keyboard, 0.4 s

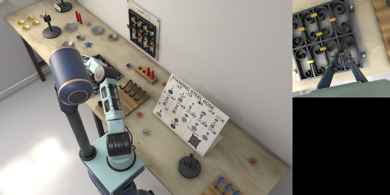R -386 1427 1226, 21 96 18, 67 -1 -74, 22. Base. Camera 1468, 0 80 60, 100 0 0

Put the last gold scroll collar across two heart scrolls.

> a1 z15
